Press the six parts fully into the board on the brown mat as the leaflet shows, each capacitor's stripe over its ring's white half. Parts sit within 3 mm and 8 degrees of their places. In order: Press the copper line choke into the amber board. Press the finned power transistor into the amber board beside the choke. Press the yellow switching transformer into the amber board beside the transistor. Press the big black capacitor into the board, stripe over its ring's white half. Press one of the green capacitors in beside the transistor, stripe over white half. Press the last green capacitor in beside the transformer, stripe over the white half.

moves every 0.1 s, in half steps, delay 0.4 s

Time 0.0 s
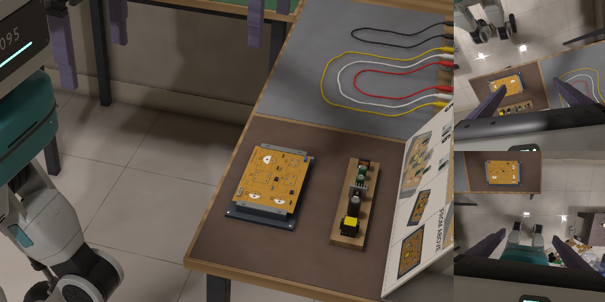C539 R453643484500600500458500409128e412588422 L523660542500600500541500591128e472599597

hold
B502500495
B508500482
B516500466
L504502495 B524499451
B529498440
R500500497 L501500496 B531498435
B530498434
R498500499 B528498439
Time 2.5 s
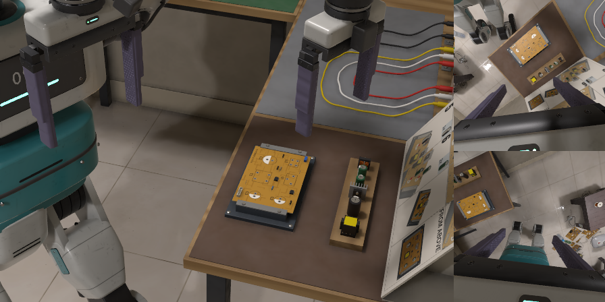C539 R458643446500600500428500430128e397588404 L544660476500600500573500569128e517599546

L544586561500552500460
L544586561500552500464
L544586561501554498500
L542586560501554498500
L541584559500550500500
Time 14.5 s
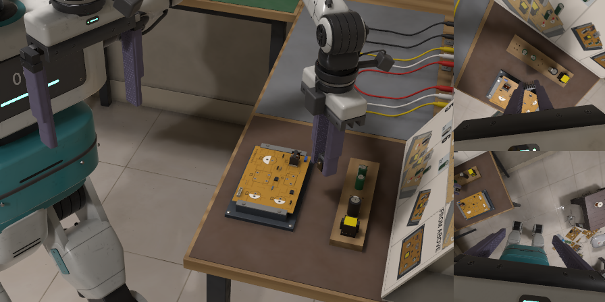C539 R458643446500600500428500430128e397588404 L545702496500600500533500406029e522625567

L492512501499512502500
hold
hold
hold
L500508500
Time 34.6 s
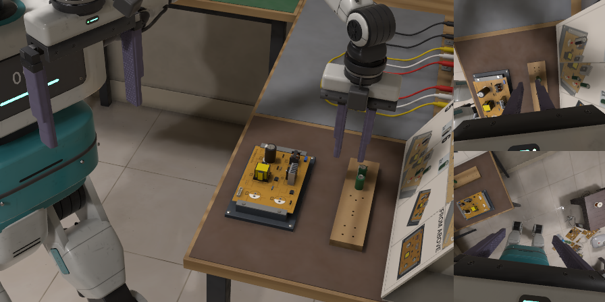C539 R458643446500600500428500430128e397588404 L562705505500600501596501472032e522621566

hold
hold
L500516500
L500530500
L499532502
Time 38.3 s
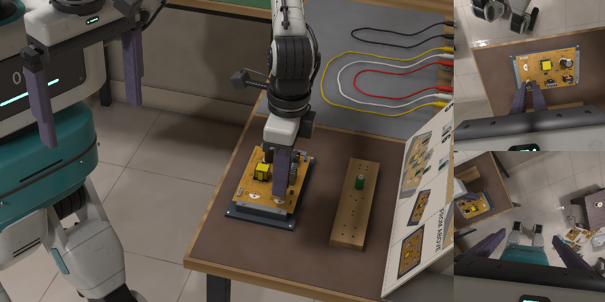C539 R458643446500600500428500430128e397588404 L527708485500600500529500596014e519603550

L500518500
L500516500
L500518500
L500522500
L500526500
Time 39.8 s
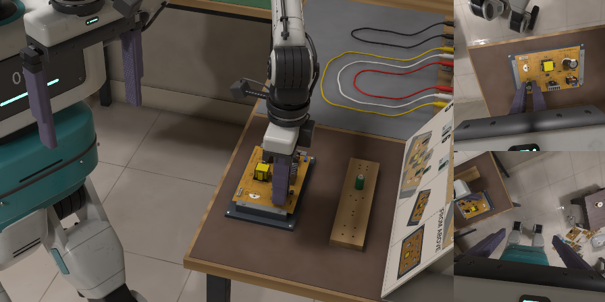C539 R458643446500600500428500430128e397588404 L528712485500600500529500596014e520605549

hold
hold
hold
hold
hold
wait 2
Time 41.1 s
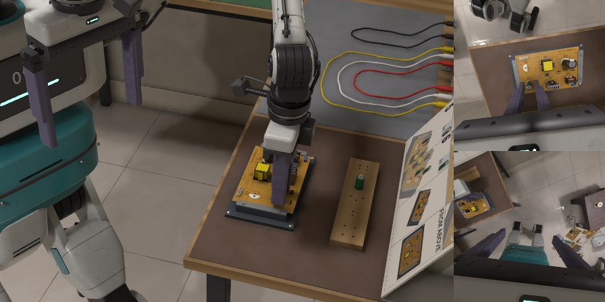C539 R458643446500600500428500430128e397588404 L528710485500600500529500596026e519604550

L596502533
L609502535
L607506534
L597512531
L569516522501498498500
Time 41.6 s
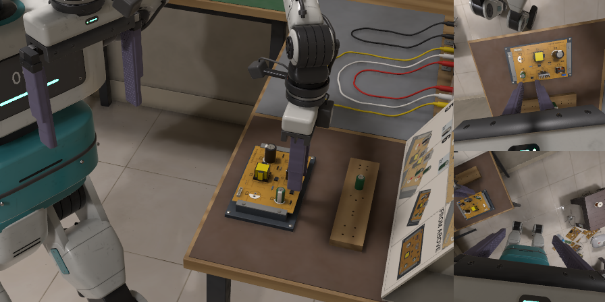C539 R458643446500600500428500430128e397588404 L537704488500600500529500596031e519606555

L539518512
L518510503
hold
hold
L500500500
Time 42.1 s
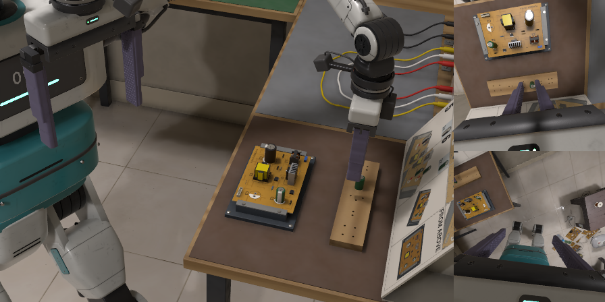C539 R458643446500600500428500430128e397588404 L563706497499600500528500596031e523613555

L500502500
L500516500
L500528500500502500500
L500530500
L500524500
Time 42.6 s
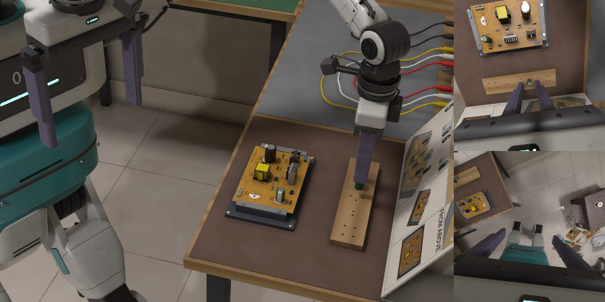C539 R458643446500600500428500430128e397588404 L565708497500600500528500596031e523614554

L500514500
hold
hold
L500500500500500500469
hold
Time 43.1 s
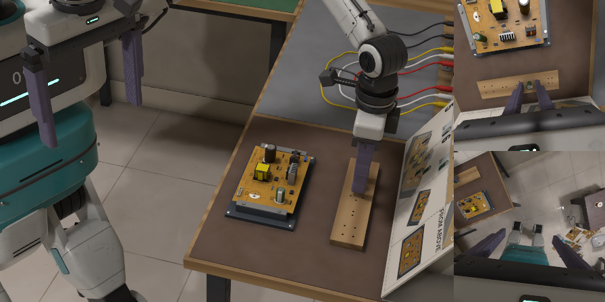C539 R458643446500600500428500430128e397588404 L565714497500600500529500596031e525616553

hold
hold
hold
hold
hold
hold
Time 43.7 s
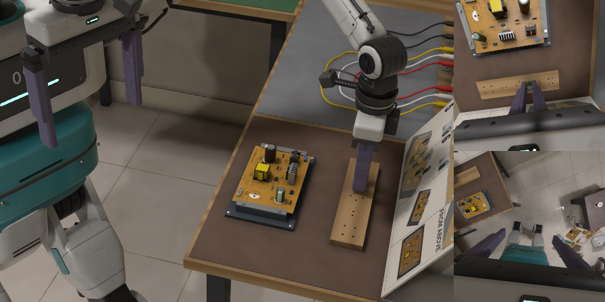C539 R458643446500600500428500430128e397588404 L565714497500600500529500596014e525616553

L500486500
L498468499500502500500
L491446498500514500500
L484436498500530500500
L469452494500558500500
L456478492502582501500
L450496492502592501500
L449500491500596500500
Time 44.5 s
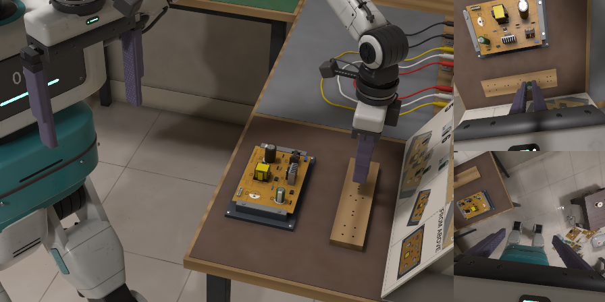C539 R458643446500600500428500430128e397588404 L564708497500600500533500594014e523614555

L446500492500598500500
L447500490500598500500
L449500491500598503500
L449500491500598503500
L447502490500598500500
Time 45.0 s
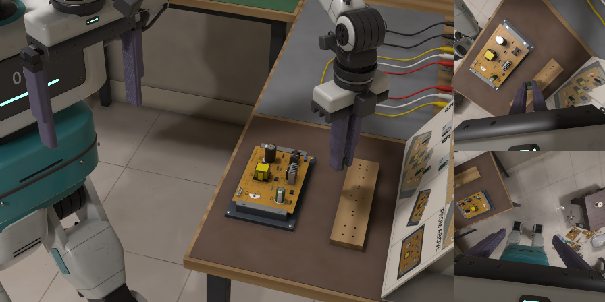C539 R458643446500600500428500430128e397588404 L553701495500600500588500547014e521614561

L447500490500598500500
L447500490499598502500
L447500490499598502500
L449500491500598500500
L449502491500598500500
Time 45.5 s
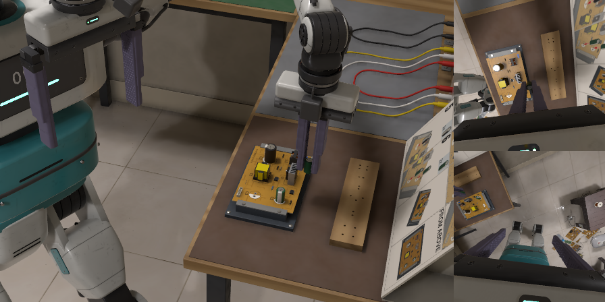C539 R458643446500600500428500430128e397588404 L538701492500600500590500456014e521616564

L450516492499592502500
L456530492500582503500
L469532494500558500500
L482524497500532500500
L493514500499512502500
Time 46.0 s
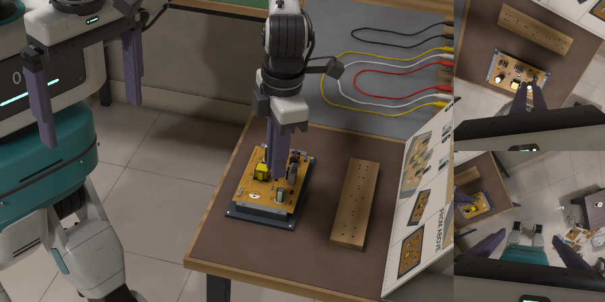C539 R458643446500600500428500430128e397588404 L524701490500600500518500402014e521616563

hold
L500500500500500500500
hold
L500500500
L502508501
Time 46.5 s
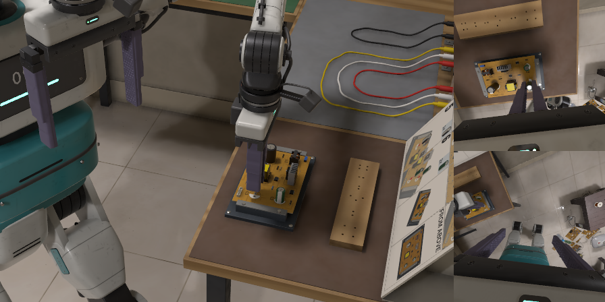C539 R458643446500600500428500430128e397588404 L516708489500600500471500404014e523617560

L500514500
L500516500
L500516500
L500518500
L500522500
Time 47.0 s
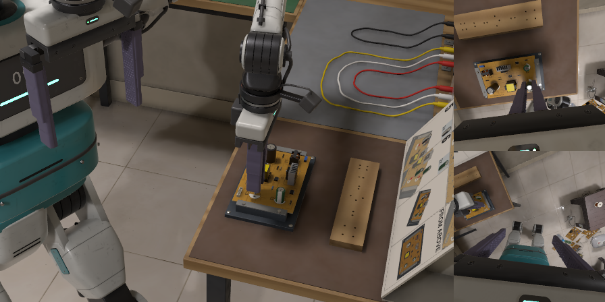C539 R458643446500600500428500430128e397588404 L516708489500600500471500404014e523617560

L500528500500500500500
L500530500
L500524500
L500522500
L500508500
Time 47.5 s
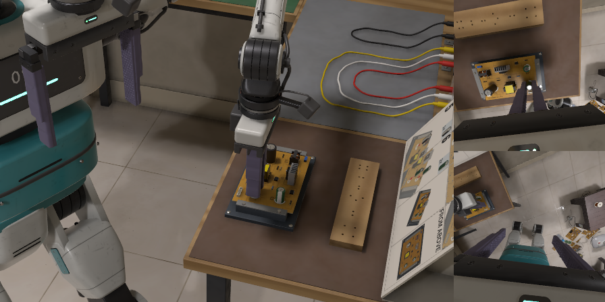C539 R457643447500600500428500430128e397588404 L516711489500600500471500404014e523617558

L500496500
L500494500
hold
hold
hold
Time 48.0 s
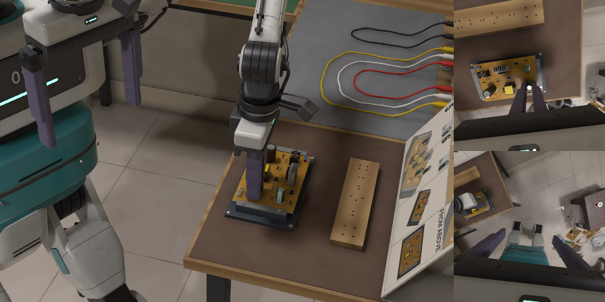C539 R457643446500600500428500430128e397588404 L516712489501600500471500404014e524618558

L500494500500500500512
hold
hold
hold
hold
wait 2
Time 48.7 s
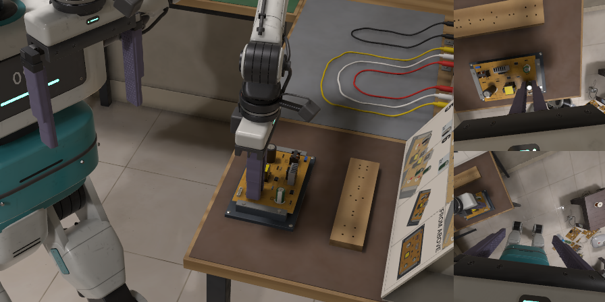C539 R458643446500600500428500430128e397588404 L516712489500600500471500404014e523618559

hold
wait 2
L500482500e498504509
L500462500
L500440500
L497424500500500500540
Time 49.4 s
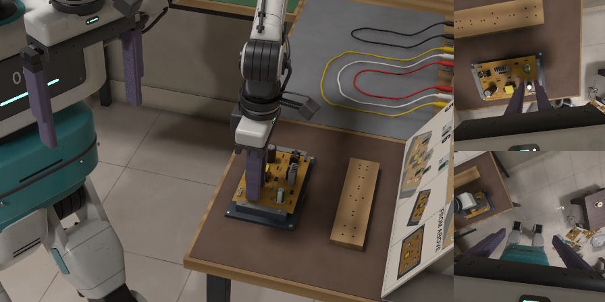C539 R458643446500600500428500430128e397588404 L516711489500600500471500404026e523618559

L484414501500500500540
L473414502500500500540
L465424503502500501540
L462442504502500501540
L470464503500500500540
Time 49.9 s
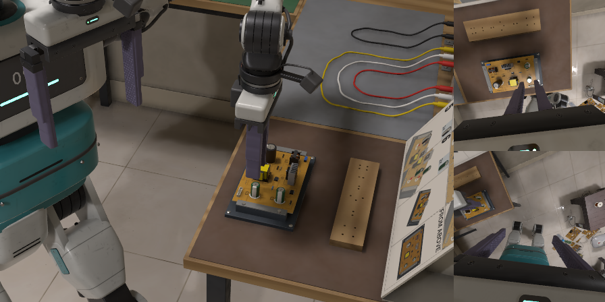C539 R458643446500600500428500430128e397588404 L516697489500600500471500404026e521616562

L482480504500500500540
L492492501502500501540
L497498500502500501540
L500500500500500500538
hold
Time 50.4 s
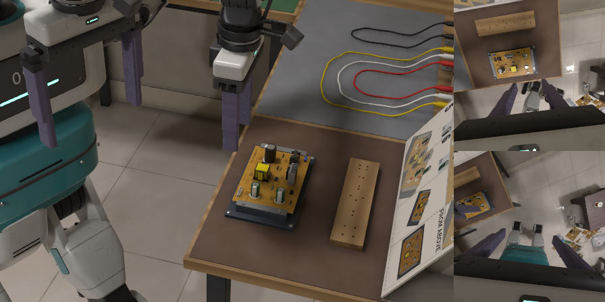C539 R458643446500600500428500430128e397588404 L507680490500600499471500404066e517609564

hold
hold
hold
hold
hold
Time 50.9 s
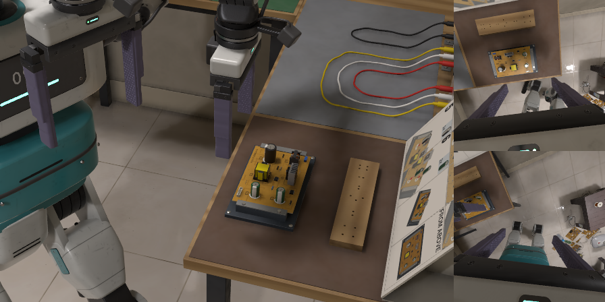C539 R458643446500600500428500430128e397588404 L507680490500600500471500404127e516608564

hold
hold
hold
hold
hold
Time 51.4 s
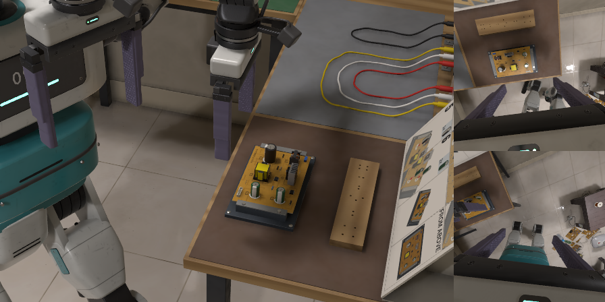C539 R458643446500600500428500430128e397588404 L507680490500600500471500404128e516608564

hold
hold
hold
hold
hold
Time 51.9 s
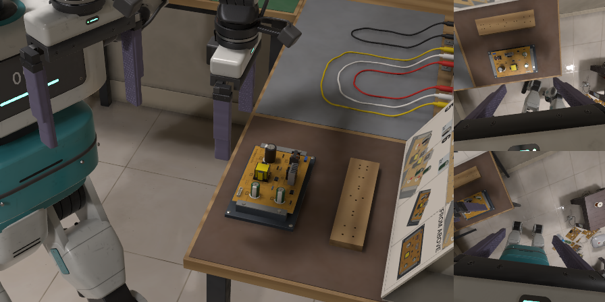C539 R458643446500600500428500430128e397588404 L507680490500600500471500404128e516608564

done
